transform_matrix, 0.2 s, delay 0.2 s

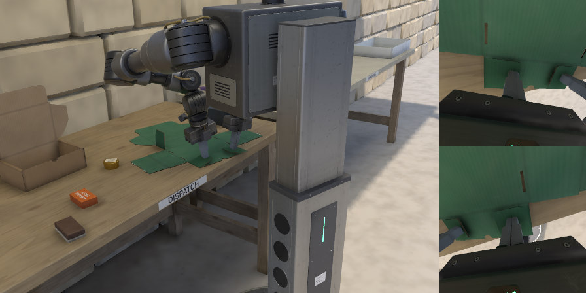R 379 -109 20, 5 18 -98, 5 -98 -18, 0. L 372 31 27, 6 -18 -98, -2 -98 17, 0. Base. Camera -861 831 645, 76 -53 -37, -58 -81 -3
right matrix: 0.997 0.053 0.054 0.379 0.042 -0.983 0.179 -0.109 0.062 -0.176 -0.982 0.020; gripper: 0.000
left matrix: 0.998 -0.022 0.061 0.372 -0.011 -0.984 -0.176 0.031 0.064 0.175 -0.983 0.027; gripper: 0.000
base: 0.000 0.000 0.000

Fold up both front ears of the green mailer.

right matrix: 0.997 0.052 0.056 0.380 0.042 -0.983 0.177 -0.110 0.064 -0.174 -0.983 0.016; gripper: 0.005
left matrix: 0.908 0.413 0.077 0.406 0.419 -0.900 -0.116 0.015 0.021 0.138 -0.990 0.057; gripper: 0.066
